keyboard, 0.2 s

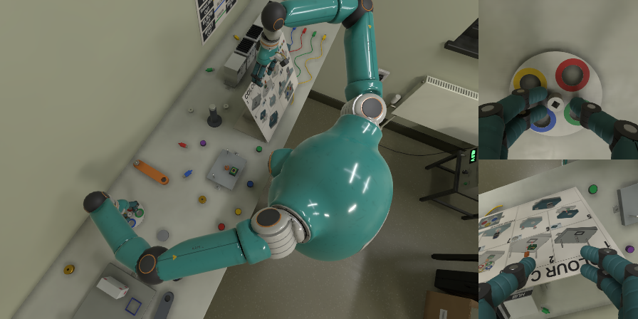R 107 659 622, 1 100 0, -65 0 -76, 50, tips 0 -34 146, 12 33 147, -12 33 147. L -441 946 147, 1 100 0, 73 -1 68, 25, tips 0 22 146, 12 -20 147, -12 -20 147. Base. Camera 969, 2 92 39, 100 -2 0

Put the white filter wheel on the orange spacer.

L> f1 w1 x6 thumb 0 -5 0 index 0 4 0 middle 0 5 0
